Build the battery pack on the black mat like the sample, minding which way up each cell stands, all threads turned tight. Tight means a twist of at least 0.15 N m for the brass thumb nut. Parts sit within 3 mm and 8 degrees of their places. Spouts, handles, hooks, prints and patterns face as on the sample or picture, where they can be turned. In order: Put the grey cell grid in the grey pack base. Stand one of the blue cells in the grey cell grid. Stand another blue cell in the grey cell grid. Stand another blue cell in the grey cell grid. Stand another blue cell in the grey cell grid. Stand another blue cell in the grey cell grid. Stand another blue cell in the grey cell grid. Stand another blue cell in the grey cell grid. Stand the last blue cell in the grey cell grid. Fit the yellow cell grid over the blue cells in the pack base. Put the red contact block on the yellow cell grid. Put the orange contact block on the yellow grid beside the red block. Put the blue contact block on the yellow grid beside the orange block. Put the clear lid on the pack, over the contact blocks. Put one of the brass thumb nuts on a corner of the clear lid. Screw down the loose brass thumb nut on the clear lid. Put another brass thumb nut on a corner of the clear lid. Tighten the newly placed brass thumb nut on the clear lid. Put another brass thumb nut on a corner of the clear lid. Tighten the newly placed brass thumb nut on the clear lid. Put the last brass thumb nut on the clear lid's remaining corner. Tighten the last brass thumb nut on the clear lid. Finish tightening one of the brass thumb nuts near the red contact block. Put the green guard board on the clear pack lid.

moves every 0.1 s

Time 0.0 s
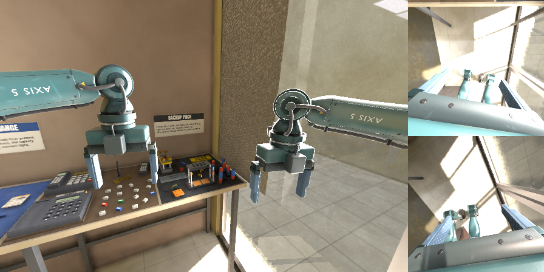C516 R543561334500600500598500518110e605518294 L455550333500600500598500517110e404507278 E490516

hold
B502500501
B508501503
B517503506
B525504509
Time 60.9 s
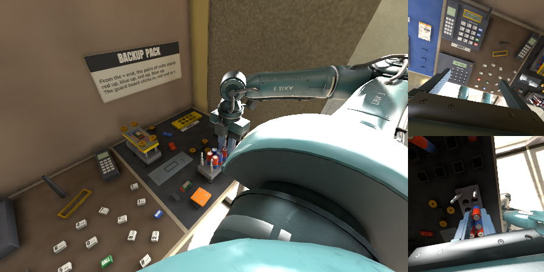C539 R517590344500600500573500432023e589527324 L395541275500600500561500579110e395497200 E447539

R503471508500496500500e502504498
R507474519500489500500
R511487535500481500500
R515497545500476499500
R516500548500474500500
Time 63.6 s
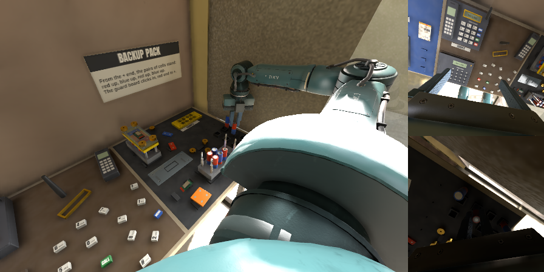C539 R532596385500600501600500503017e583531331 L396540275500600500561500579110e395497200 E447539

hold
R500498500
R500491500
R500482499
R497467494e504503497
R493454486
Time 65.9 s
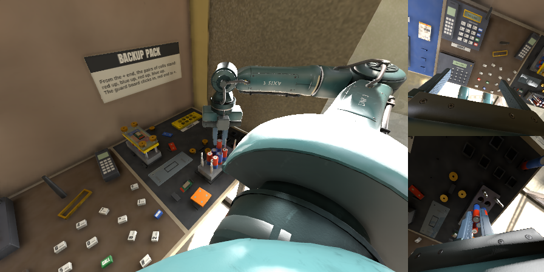C539 R512588348500600500600500503017e585531329 L395541275500600500561500579110e395497200 E447539

R500511500
R500512500
R500511500
R500509500
R500505500
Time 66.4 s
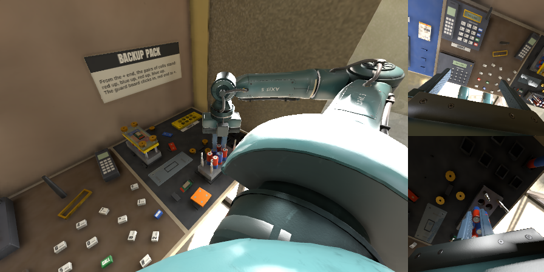C539 R512593348500600500600500503017e585531330 L395541275500600500561500579110e395497200 E447539

hold
hold
R500501500500500500510
R500501500500500500506
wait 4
R500495500
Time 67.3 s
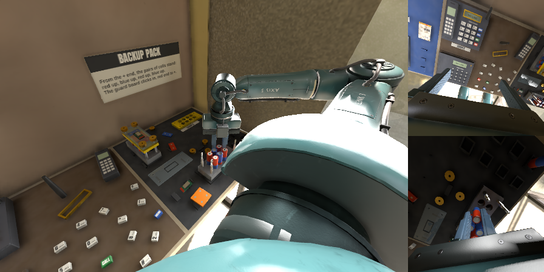C539 R512594348500600500600500503023e585531330 L396541275500600500561500579110e395497200 E447539

R500487500
R503478502500502500500e505501496
R510471505500506500500e507499492
R521475511500513500500e514494484
R535487519499521500500e519491476
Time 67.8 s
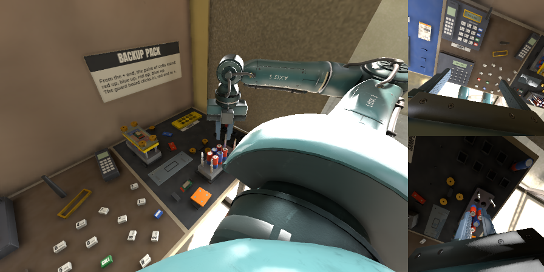C539 R517582351500600501600500493023e588529326 L395540275500600500561500579110e395497200 E447539

R544497524499526500500
R547500525500528500500
R547503525500528500509
R546506525500527500500
R539510521500523500500
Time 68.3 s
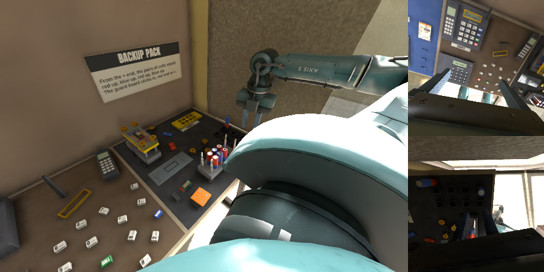C539 R542583364499600500583500444032e596523312 L396541275500600500561500579110e395497200 E447539

R527515514500516500500e503501494
R514514508500509499500
R505507504
hold
hold
hold
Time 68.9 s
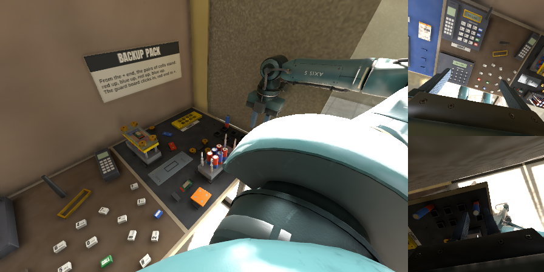C539 R550588368500600500573500432032e597523310 L396540275500600500561500579110e395497200 E447539

hold
R499509500
R499517500501500500500
R499518500
R500514500
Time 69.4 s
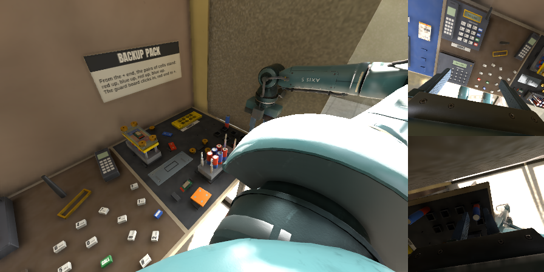C539 R550594368500600500573500432032e597523311 L396540275500600500561500579110e395497200 E447539

R500508500
R500503500500500500477
hold
hold
hold
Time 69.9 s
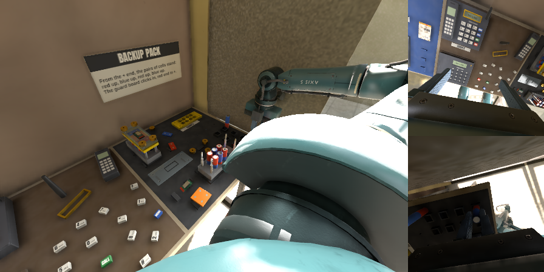C539 R550596368500600500573500432017e597523311 L396540275500600500561500579110e395497200 E447539

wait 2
R500499500
R500493500
R500483500
R500469499
R497456497e502500496
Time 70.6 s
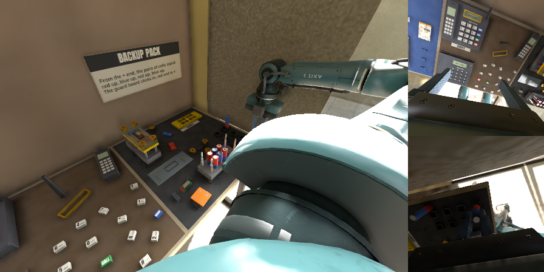C539 R550588368500600501573500432017e597522310 L395540275500600500561500579110e395497200 E447539

R487452489
R475455481
R466469475
R461485472
R459495470
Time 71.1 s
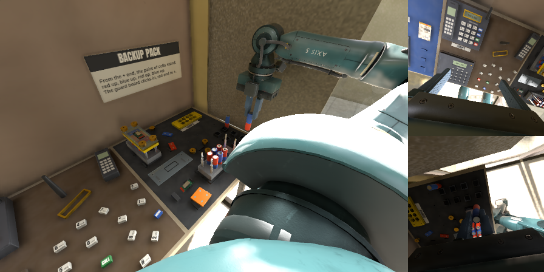C539 R535568358500600501573500432017e595522313 L396540275500600500561500579110e395497200 E447539

R461500471
R470508479
R481518487
R491532494
R497541499e500502501
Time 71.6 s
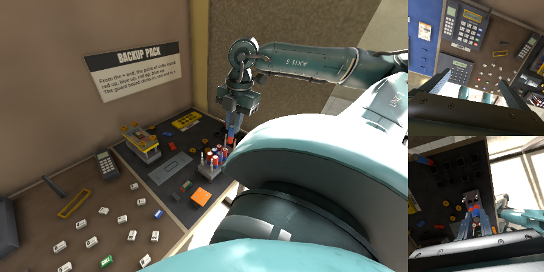C539 R522574348500600500573500431017e591524320 L396540275500600500561500579110e395497200 E447539

R500534501
R500521500
R500510500
hold
hold
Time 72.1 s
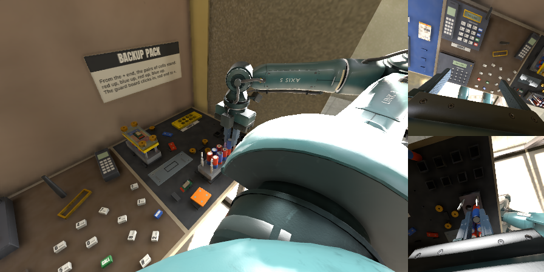C539 R521587348500600500573500432017e591524320 L396541275500600500561500579110e395497200 E447539

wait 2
R500503500
R500507500
R500511500
R500512500
R500511500
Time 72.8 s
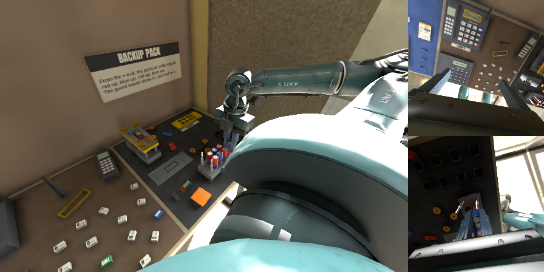C539 R521591348500600500573500432017e591524321 L395541275500600500561500579110e395497200 E447539

R500509500
R500505500
hold
R500500500
hold
R500500500500500500510
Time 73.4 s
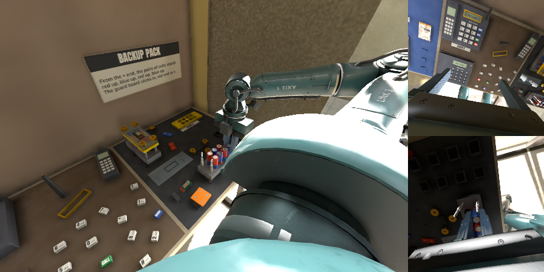C539 R521594348500600500573500432017e590524321 L396541275500600500561500579110e395497200 E447539

R500500500500500500506
hold
hold
R500499500
R500492500
R500483500
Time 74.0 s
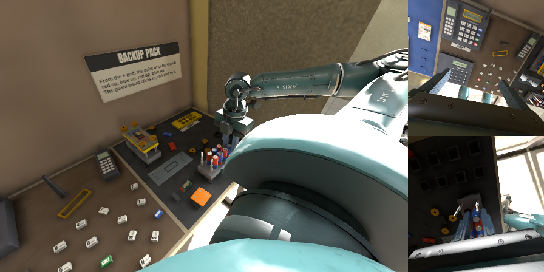C539 R521593348500600500573500432023e591524321 L396541275500600500561500579110e395497200 E447539

R501474503499499500500
R501471509499497500500
R502480524500493500500
R504493540500488500500
R504499549500485500500
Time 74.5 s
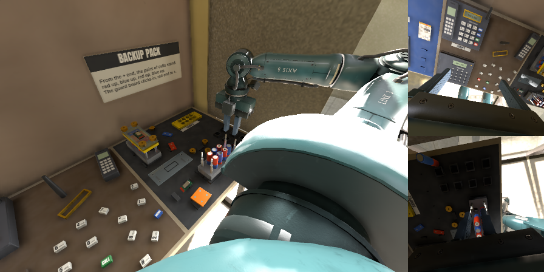C539 R522581359500600500580500440023e589525324 L396541275500600500561500579110e395497200 E447539

R505500552500485500508
R505500552501485500500
R504501553501484500500
R505504553501484500500
R504508550501485500500
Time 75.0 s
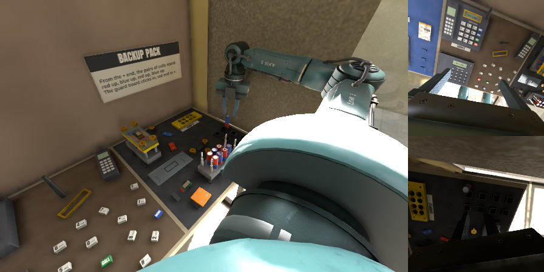C539 R525582385499600499593500463031e579533335 L396540275500600500561500579110e395497200 E447539

R503513537501489500500
R502516523501493499500
R502511511
hold
R500500501
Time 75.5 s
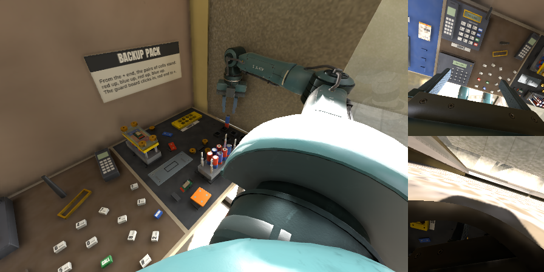C539 R527588399500600500597500477031e573538340 L396540275500600500561500579110e395497200 E447539

hold
hold
hold
R500505500
R500510500
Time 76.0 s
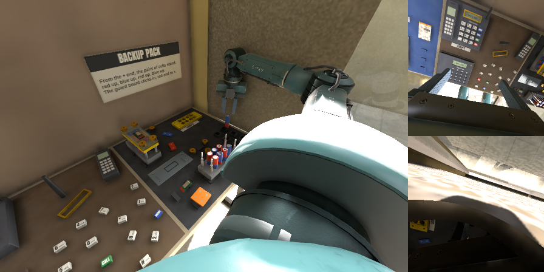C539 R527589399500600500597500477031e573538340 L396541275500600500561500579110e395497200 E447539

R499514500
R499515500
R500513500
R500509500
R500505500
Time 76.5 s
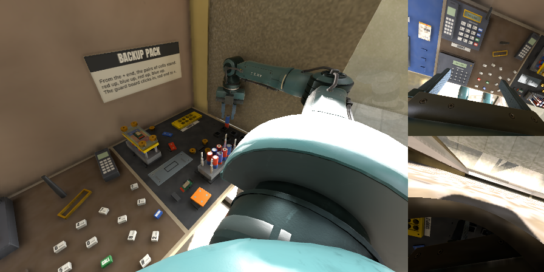C539 R526596399500600500597500477031e573538340 L396541275500600500561500579110e395497200 E447539

R500501500501500500478
hold
R501500500500500500500
hold
R500500500
hold
R500499500
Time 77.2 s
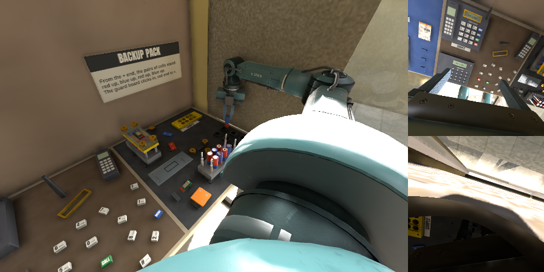C539 R526596399500600500597500477017e573538340 L396541275500600500561500579110e395497200 E447539

R500491500
R500481498
R498466491500499500500
R496453481500497500500
R493450465500494500500
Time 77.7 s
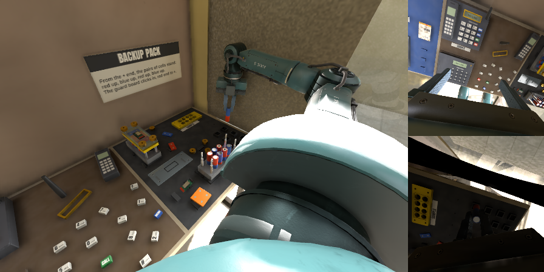C539 R525581395500600501598500479017e575536338 L395541275500600500561500579110e395497200 E447539

R491455452499492500500e515492489
R489472446499492500500
R488489446499492500500
R489498446499491500500
R489502447499491500500
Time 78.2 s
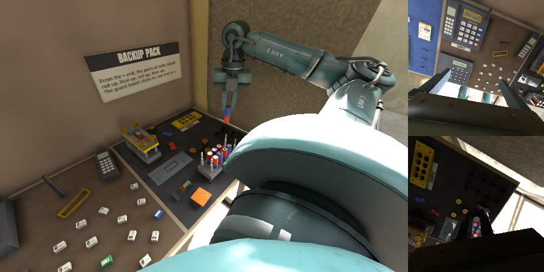C539 R519568367500600501600500495017e584531331 L395540275500600500561500579110e395497200 E447539

R490507457499493500500
R493514469499495500500
R496530483
R498543495
R499538500
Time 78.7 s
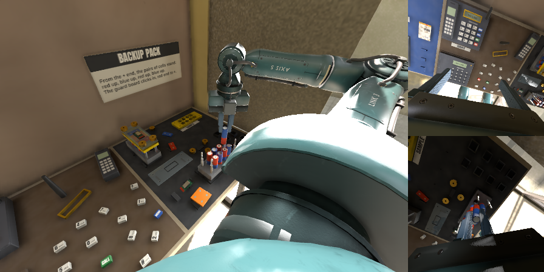C539 R516580353500600500600500503017e587528327 L396540275500600500561500579110e395497200 E447539

R499524500
R500511500
hold
hold
hold
hold
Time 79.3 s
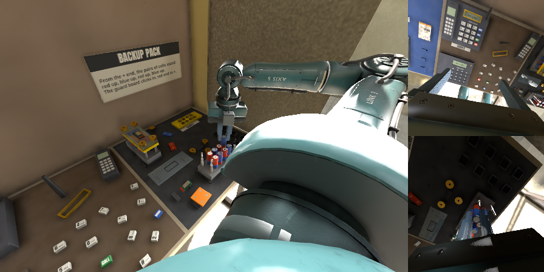C539 R516587353500600500600500503017e587528327 L396540275500600500561500579110e395497200 E447539

R500503500500499500500e501503500
R500508500e500504501
R499511500
R499511500
R500511500499500501500
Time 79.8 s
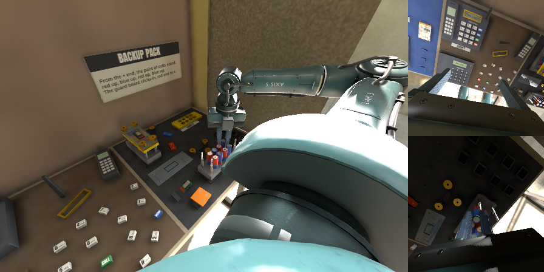C539 R516592353500600500600500504017e587529327 L395541275500600500561500579110e395497200 E447539

R500509500
R500505500500500500500
hold
hold
R500501500500500500510
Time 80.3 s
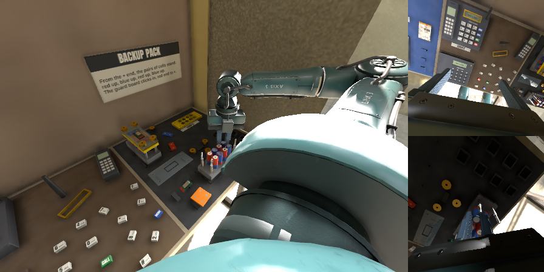C539 R516594353500600500600500504017e587529327 L396541275500600500561500579110e395497200 E447539

R500501500500500500506
hold
hold
R500499500
R500492500
R500484500
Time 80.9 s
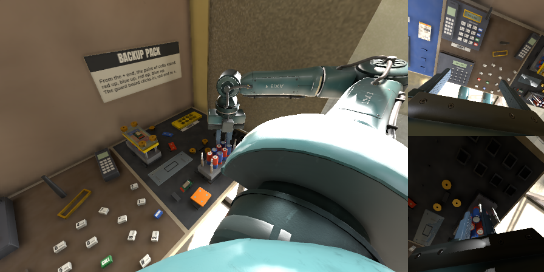C539 R516593353500600500600500504023e587529327 L395540275500600500561500579110e395497200 E447539

R500475501
R498470504500501500500
R490479515500506500500
R482493528500511500500
R477499537499514500500
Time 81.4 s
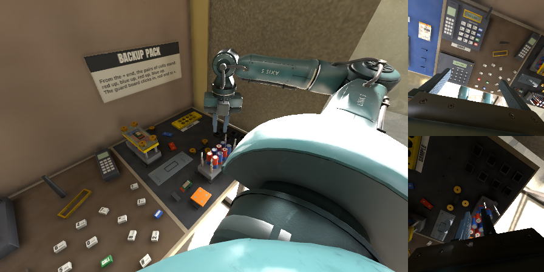C539 R512582360499600500600501495023e582532332 L395540275500600500561500579110e395497200 E447539

R474500542500516500540
R472500544500517500540
R472500544500517500540
R472500544501517500540
R472501544501517500532e456512518
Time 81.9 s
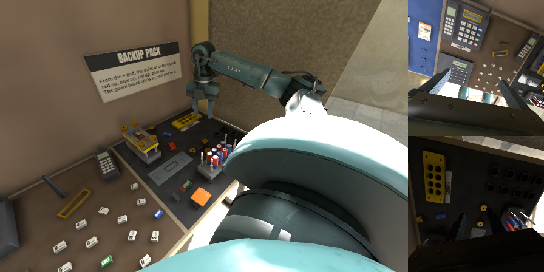C539 R497582383499600499593500464051e561544347 L396540275500600500561500579110e395497200 E447539

R472506544501517500500e452509516
R472513545501517500500e451509512
R473527543501516500500
R475538540502515500500
R481535532502512500500
